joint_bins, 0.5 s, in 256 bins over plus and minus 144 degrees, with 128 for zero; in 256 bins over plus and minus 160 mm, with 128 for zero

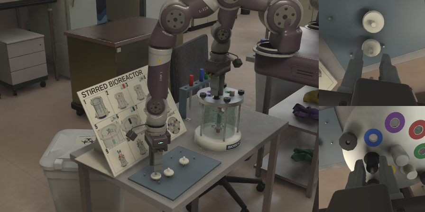R joints -43 39 35 91 -1 15 44, 331 65 233, 1 0 -100, 1 -100 0, 24. L joints 39 68 36 72 0 4 -160, 333 411 71, 1 0 -100, -86 51 0, 29. Torso joints 931. Base. Camera -426 1274 782, 60 -69 -40, -76 -65 0

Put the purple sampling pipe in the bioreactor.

134 123 127 132 128 130 122 73 128 128 128 128 128 128 128 79 128 128 128 128
